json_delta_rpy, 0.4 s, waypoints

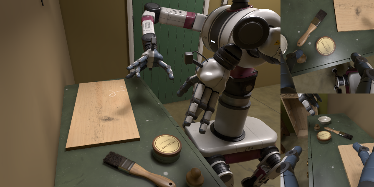R 526 143 186, 13 94 -32, 99 -10 10, 112, tips 0 -66 145, 23 101 131, 0 63 147, -23 103 129. L 497 385 195, 52 -16 -84, -18 -98 8, 105, tips 0 62 145, 23 -99 132, 0 -60 146, -23 -99 132. Camera 701 825 483, -15 -87 -47, -98 18 -2

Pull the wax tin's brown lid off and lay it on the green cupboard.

{"right": {"position": {"x": 5.0, "y": 128.8, "z": -77.9}, "rotation": {"roll": -3.9, "pitch": 1.7, "yaw": -1.8}, "grip": 0.89, "thumb": {"thumb_x": 0.0, "thumb_y": 0.4, "thumb_z": -0.7}, "index": {"index_x": 0.0, "index_y": 1.9, "index_z": -1.9}, "middle": {"middle_x": 0.0, "middle_y": 0.1, "middle_z": -0.4}, "ring": {"ring_x": 0.0, "ring_y": 0.0, "ring_z": 0.2}}, "left": {"position": {"x": 15.3, "y": -9.7, "z": -69.7}, "rotation": {"roll": 3.0, "pitch": -5.0, "yaw": -3.3}, "thumb": {"thumb_x": 0.0, "thumb_y": 0.4, "thumb_z": -0.1}, "index": {"index_x": 0.0, "index_y": -4.5, "index_z": -3.3}, "middle": {"middle_x": 0.0, "middle_y": -0.4, "middle_z": 0.2}, "ring": {"ring_x": 0.0, "ring_y": -4.5, "ring_z": -3.3}}}
